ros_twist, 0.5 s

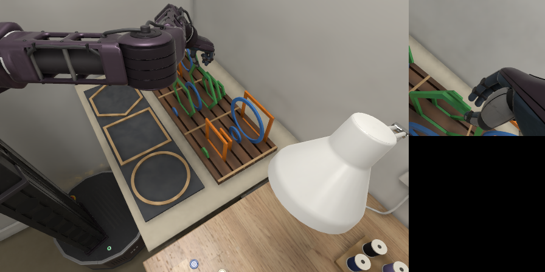R 549 -252 1058, 0 -1 -100, 97 -26 0, 15, tips 13 25 105, 20 53 105, 5 53 105, -8 34 55, -18 33 50. Base. Camera 78 -711 1567, 42 40 -82, 68 -73 -1

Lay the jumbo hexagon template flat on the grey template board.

twist: {linear: {x: 0.001, y: 0.000, z: -0.041}, angular: {x: 0.00, y: 0.00, z: 0.00}}
gripper: {position: 0.000}
thumb: {thumb_x: 0.000, thumb_y: 0.019, thumb_z: 0.000}
index: {index_x: 0.001, index_y: -0.018, index_z: 0.000}
middle: {middle_x: 0.000, middle_y: -0.018, middle_z: 0.000}
ring: {ring_x: 0.000, ring_y: 0.000, ring_z: 0.000}
little: {little_x: 0.000, little_y: 0.000, little_z: 0.000}
cmd_vel: {linear: {x: 0.000, y: 0.000}, angular: {z: 0.000}}
